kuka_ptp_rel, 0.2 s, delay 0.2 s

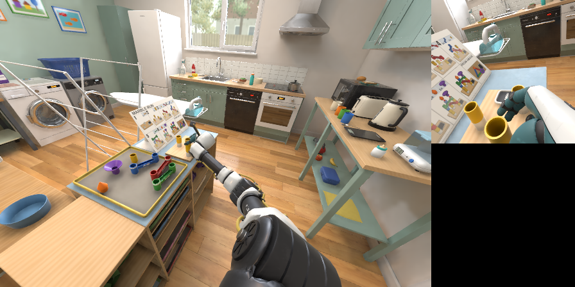R joints 24 47 75 17 -44 96, 592 -632 931, 77 15 -62, 20 -98 0, 47, tips 15 15 124, 24 78 125, 6 78 125, -10 40 66, -22 39 59. Torso joints 301. Base. Head -57 31. Camera 75 -82 1419, 42 -72 -56, -84 -54 6

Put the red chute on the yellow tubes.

PTP_REL {A1 3.43, A2 -3.13, A3 4.98, A4 -5.47, A5 -12.56, A6 0.28}
GRIP(47.2)
